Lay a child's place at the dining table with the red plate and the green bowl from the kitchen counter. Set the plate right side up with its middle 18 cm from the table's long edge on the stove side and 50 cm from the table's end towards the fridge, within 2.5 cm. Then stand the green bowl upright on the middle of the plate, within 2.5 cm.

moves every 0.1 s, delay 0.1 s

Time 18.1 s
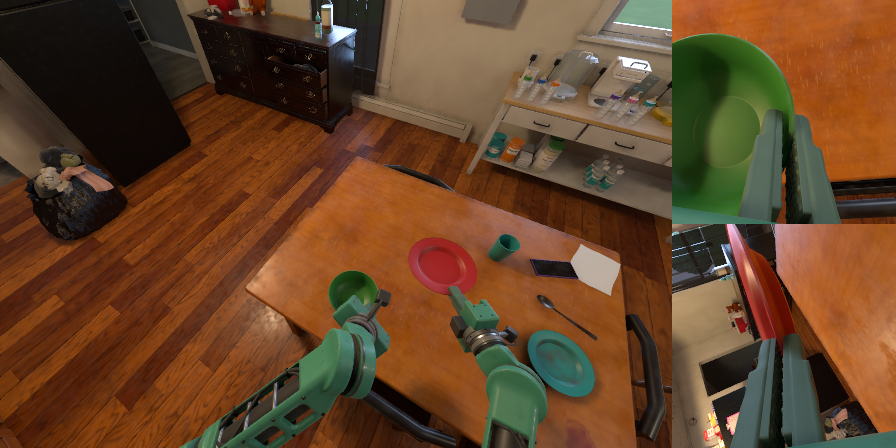C553 R576656317491536593503593464003e537632174 L525656302529576559565529430006e429637220

hold
hold
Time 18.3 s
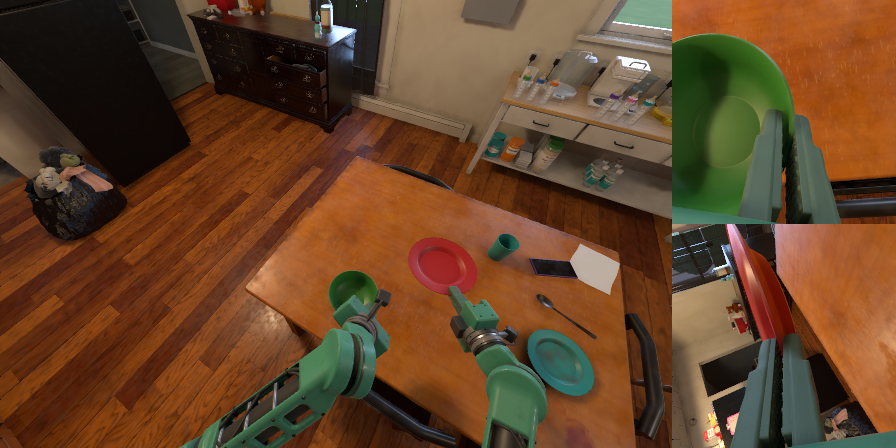C553 R576656317491536593503593464003e537632174 L525656302529576559565529430006e429637220

hold
R492513496500499500500 L499506507
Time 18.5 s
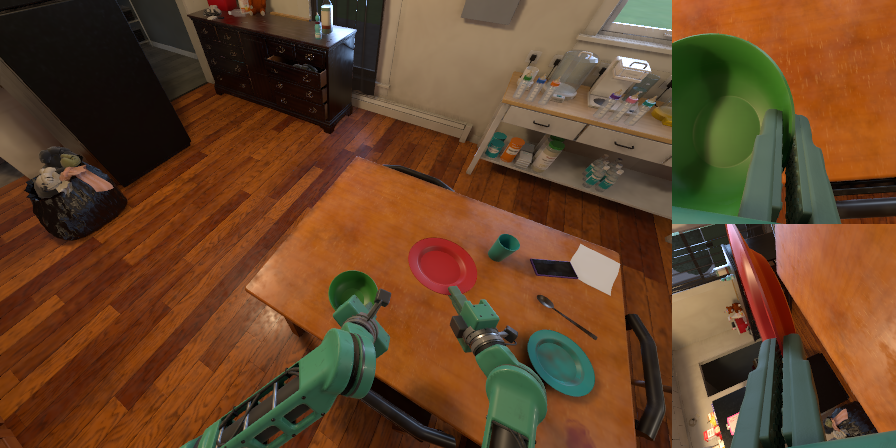C553 R576656317491536593503593464003e537632174 L525656302529576559565529430006e429637220

R484528491499497500500 L498512515500499500500
R476541487499496500500 L496516520
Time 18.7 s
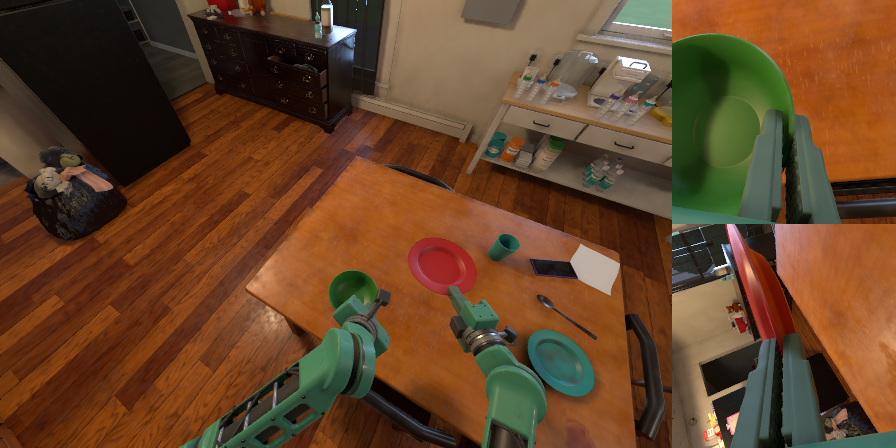C553 R575657316491536593504593464003e536633174 L525657303529576559565529430006e429637220

R474543486499495500500 L496517522500499500500
R473545485498495500500 L496519524500499500500
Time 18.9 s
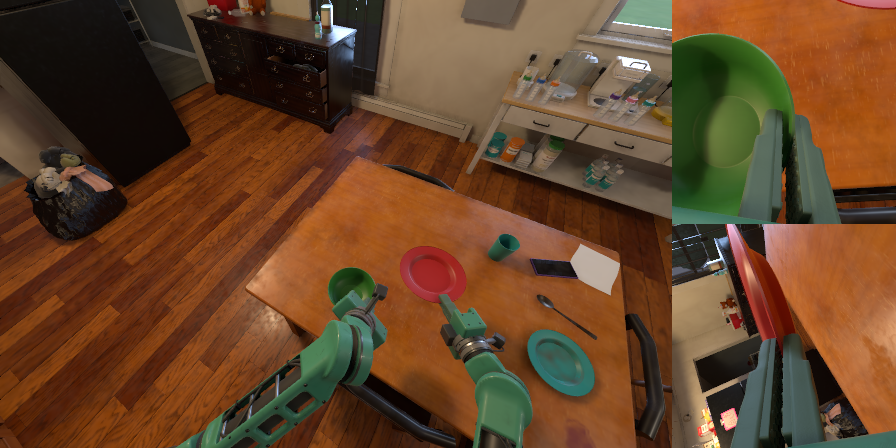C553 R570666314488537592505593463003e535634171 L524660308529576559566529430006e430637221

R473547484498495499500 L497520526501498500500
R473548485499495499500 L496521526
